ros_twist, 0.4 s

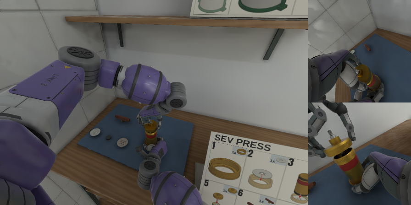R 439 272 27, 39 73 -56, 88 -47 0, 40, tips 15 10 124, 15 85 125, 7 45 62, -10 43 55. L 442 278 147, 0 0 -100, 16 -99 0, 59, tips 15 -9 124, 24 -83 125, 6 -82 125, -10 -43 56. Base. Camera 108 47 573, 68 43 -59, 54 -84 0

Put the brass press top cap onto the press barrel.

right_twist: {linear: {x: 0.000, y: 0.000, z: 0.000}, angular: {x: 0.00, y: 0.00, z: 0.00}}
right_gripper: {position: 0.024}
right_thumb: {thumb_x: 0.000, thumb_y: 0.000, thumb_z: 0.000}
right_index: {index_x: 0.000, index_y: 0.000, index_z: 0.000}
right_middle: {middle_x: 0.000, middle_y: 0.000, middle_z: 0.000}
right_ring: {ring_x: 0.000, ring_y: 0.000, ring_z: 0.000}
left_twist: {linear: {x: 0.000, y: 0.000, z: -0.026}, angular: {x: 0.00, y: 0.00, z: 0.00}}
left_gripper: {position: 0.044}
left_thumb: {thumb_x: 0.000, thumb_y: 0.000, thumb_z: 0.000}
left_index: {index_x: 0.000, index_y: 0.000, index_z: 0.000}
left_middle: {middle_x: 0.000, middle_y: 0.000, middle_z: 0.000}
left_ring: {ring_x: 0.000, ring_y: 0.000, ring_z: 0.000}
cmd_vel: {linear: {x: 0.000, y: 0.000}, angular: {z: 0.000}}
